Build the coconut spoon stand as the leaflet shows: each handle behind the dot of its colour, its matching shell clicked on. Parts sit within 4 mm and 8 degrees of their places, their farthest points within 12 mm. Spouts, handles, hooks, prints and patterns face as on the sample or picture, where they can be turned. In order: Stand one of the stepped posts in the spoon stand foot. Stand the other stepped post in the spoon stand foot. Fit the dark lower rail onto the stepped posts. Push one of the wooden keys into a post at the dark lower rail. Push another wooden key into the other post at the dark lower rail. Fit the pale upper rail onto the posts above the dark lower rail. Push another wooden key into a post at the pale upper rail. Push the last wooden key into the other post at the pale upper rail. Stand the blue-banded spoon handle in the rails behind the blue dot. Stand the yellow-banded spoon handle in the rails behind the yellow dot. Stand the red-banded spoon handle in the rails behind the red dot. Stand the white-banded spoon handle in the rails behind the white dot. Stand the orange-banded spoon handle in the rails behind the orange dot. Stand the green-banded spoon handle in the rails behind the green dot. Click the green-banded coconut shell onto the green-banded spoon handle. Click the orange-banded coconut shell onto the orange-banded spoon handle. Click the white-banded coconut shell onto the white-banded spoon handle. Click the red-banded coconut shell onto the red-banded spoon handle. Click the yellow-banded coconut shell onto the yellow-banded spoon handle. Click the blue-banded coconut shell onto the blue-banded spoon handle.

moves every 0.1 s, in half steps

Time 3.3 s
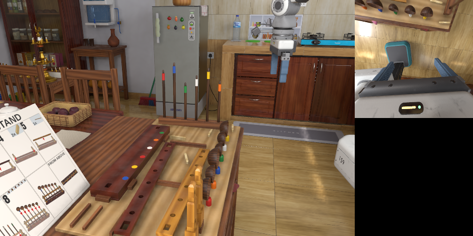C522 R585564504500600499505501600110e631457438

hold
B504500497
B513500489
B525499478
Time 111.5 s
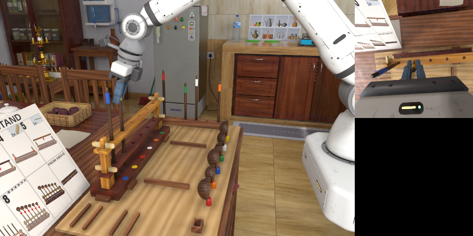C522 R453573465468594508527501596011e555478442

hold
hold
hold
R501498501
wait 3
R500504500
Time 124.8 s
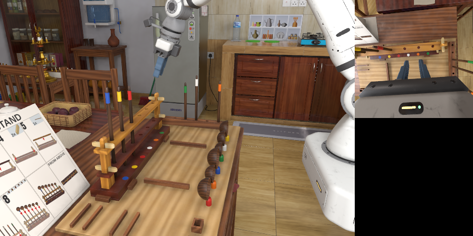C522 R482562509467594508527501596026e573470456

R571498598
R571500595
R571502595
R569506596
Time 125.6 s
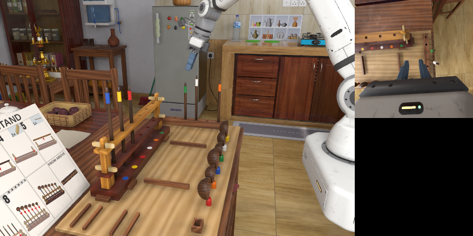C522 R511566548467594508527501596026e582473473

R563536589
R556542578
R543536558
R526526536
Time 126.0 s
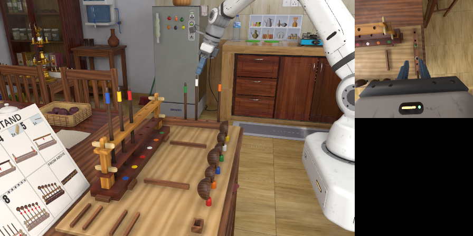C522 R521574562467594508527502596026e584479483

R512514516
hold
hold
hold
hold
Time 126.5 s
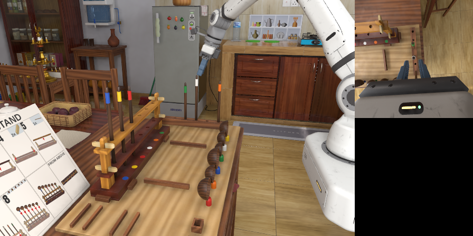C522 R522575563467594508527501596026e584480485

hold
R496516501
R490532504
R483550505
R478556506
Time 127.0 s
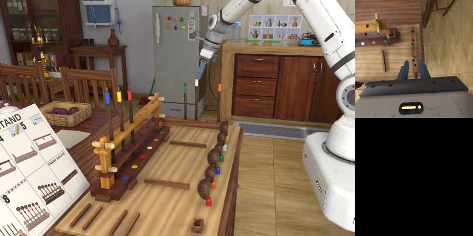C522 R520579564467594508527501596026e582482487

R481554503
R484542503
R491522502
hold
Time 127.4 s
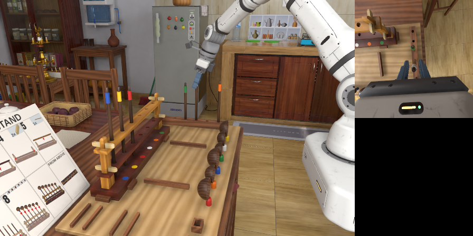C522 R517589564467594508527501596026e579487490

R501500501
R501500501500500500474
hold
hold
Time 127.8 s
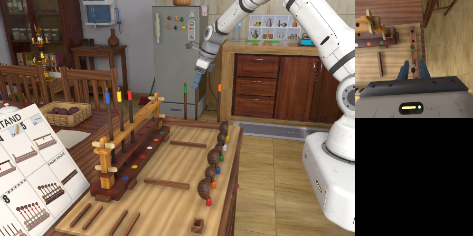C522 R517590565467594508527501596026e579487490

hold
hold
hold
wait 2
R500484500
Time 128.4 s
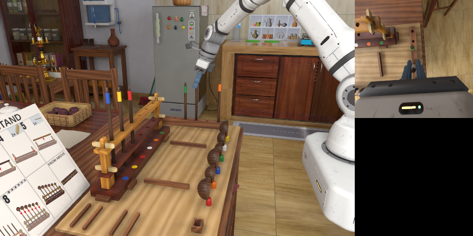C522 R517590565467594508527501596011e579487490

R499466499
R499446496
R494438487
R476434467
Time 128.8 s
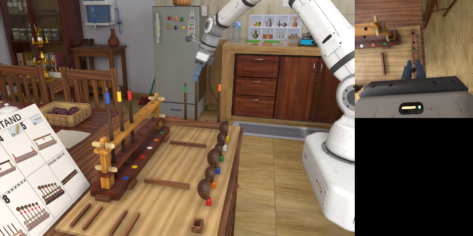C522 R516581564467594508527501596011e580483487

R458436444
R445440423
R440444414
R437446414
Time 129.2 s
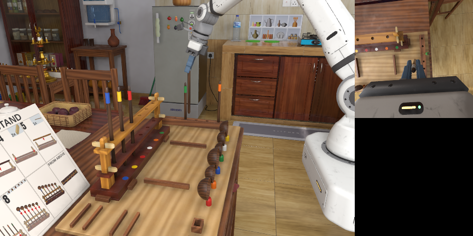C522 R506568550467594508527501596011e579477477

R437448414
R436448415
R434448414
R434450414
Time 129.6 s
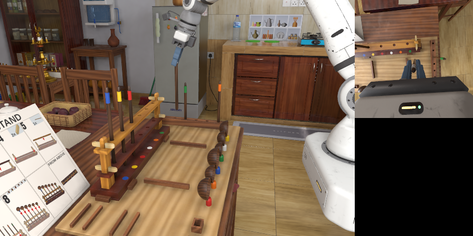C522 R495559535468594508527501596011e577472466

R430452415
R429456416
R424460418
R423468422
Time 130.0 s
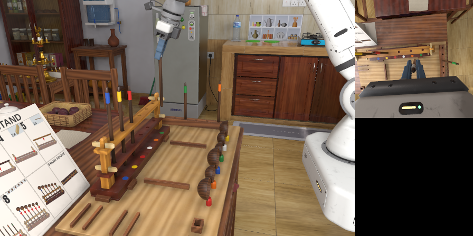C522 R481550517468594508527501596011e573471458

R423476432
R438488451
R458496471
R480500486
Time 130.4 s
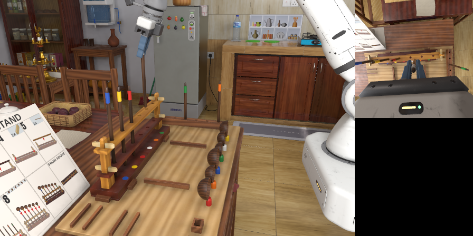C522 R466546504468594508527501596011e567473455

R493500495
hold
hold
hold
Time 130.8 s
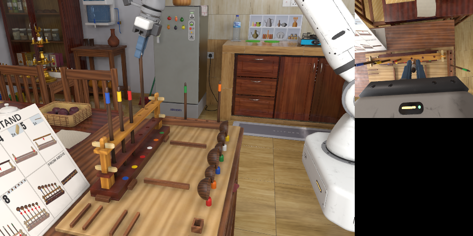C522 R465546504468594508527501596011e566474455

R492504488
R483510478
R482520476
R487526485
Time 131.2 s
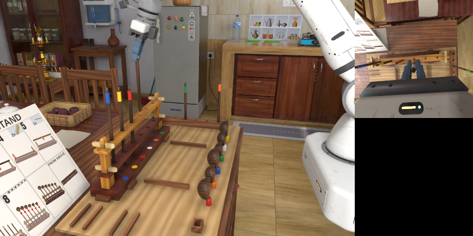C522 R462549500468594508527501596011e565474454

R495530494
R500536497
R501550499
R501564499
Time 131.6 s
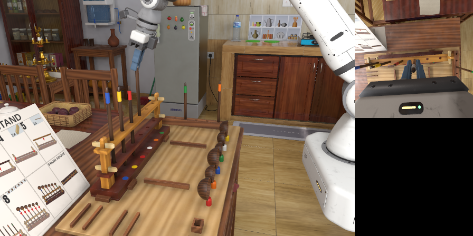C522 R462557499468594508527501596011e563476455

R500576500
R499580499
R500580500
R500574500
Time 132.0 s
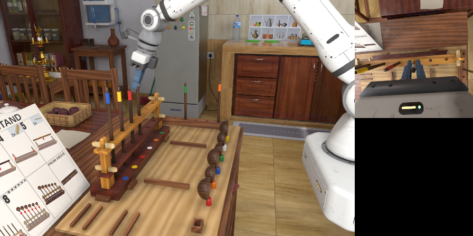C522 R462571499468594508527501596011e559479457

R503562500
R500548500
R501526499
R500510500
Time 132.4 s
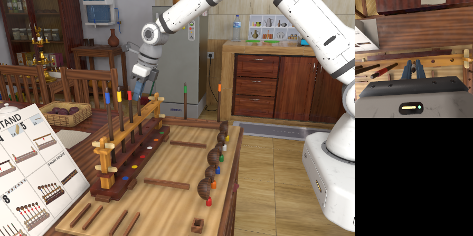C522 R462582499468594508527501596011e556482458

hold
hold
R500502500
R500506500500500500511
R500506500
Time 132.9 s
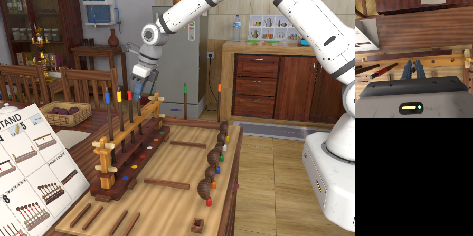C522 R462583499468594508527501596011e556482458

hold
hold
hold
hold
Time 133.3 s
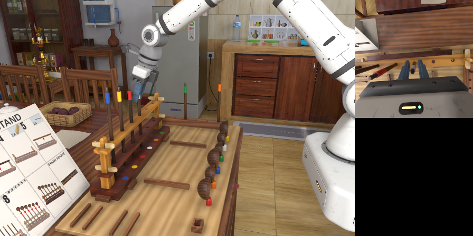C522 R462583499468594508527501596022e556482458

R506486500
R511470498
R520446496
R527434495
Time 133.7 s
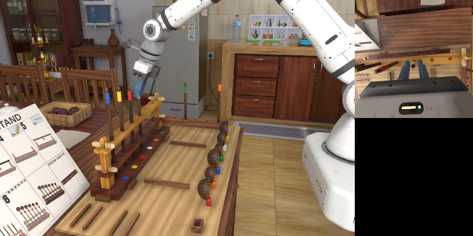C522 R464577499468594508527501596022e559479457

R534440502
R543458515500500500504
R562476536
R582486556
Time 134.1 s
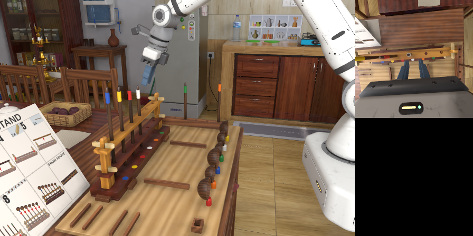C522 R473568502467594508527501596026e567473456

R592492565
R594496569
R592500568
R594500569
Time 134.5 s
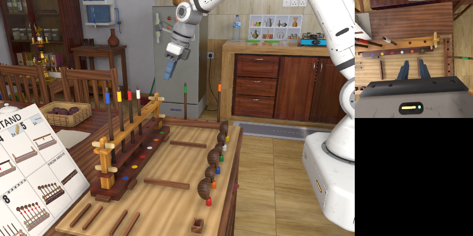C522 R491567516467594508527501596026e577469459

R595498568
R595500568
R592502568
R592506568
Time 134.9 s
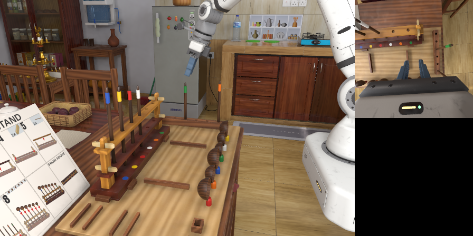C522 R510567530467594508527501596026e585467463

R592510568
R592514568
R592522568
R589528568
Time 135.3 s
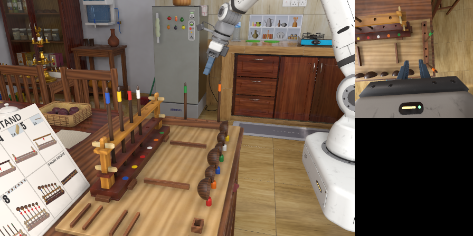C522 R529570544467594508527501596026e592468469

R584536562
R576540556
R554536540
R534528526
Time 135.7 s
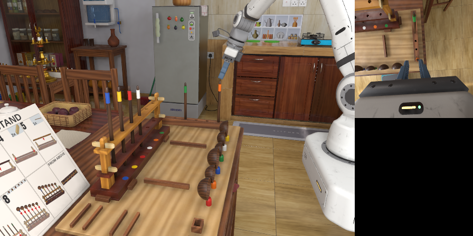C522 R543576554467594508527502596026e596471478

R515514511
hold
hold
hold
hold
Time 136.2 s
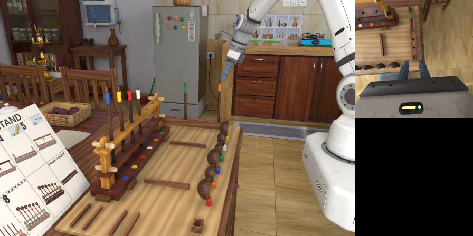C522 R546579557467594508527501596026e596472479

hold
R494516502
R488532505
R481550506
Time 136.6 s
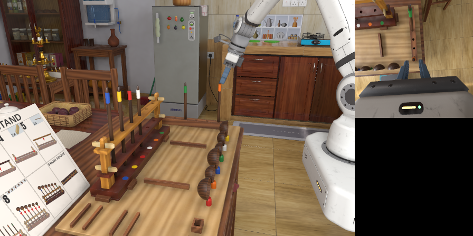C522 R544583557467594508527501596026e595473481

R480556507
R481554506
R486542505
R491524502
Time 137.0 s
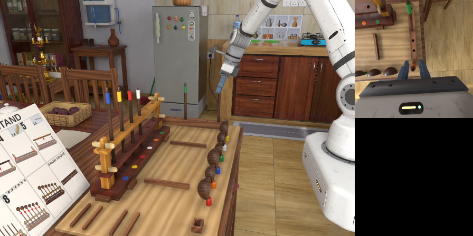C522 R541593558467594508527501596026e591478486

hold
hold
R500500500501500499474
R500500500
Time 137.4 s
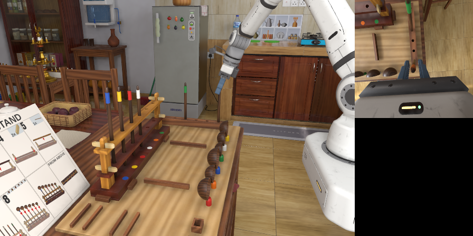C522 R541594558467594509527500596019e591479487

hold
hold
hold
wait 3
R500484500
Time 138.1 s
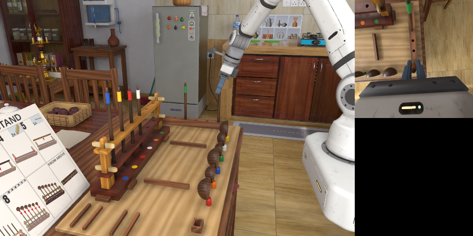C522 R541594558467594509527501596011e590479487

R500466500
R497446497
R489438494
R464436481
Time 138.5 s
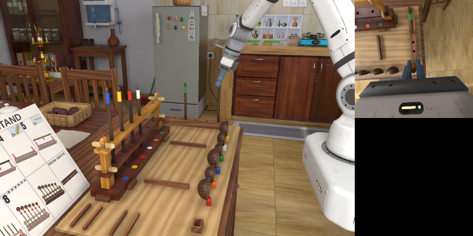C522 R540585558468594509527500596011e592475482

R437438468
R416442457
R408446451499500501500
R405448450
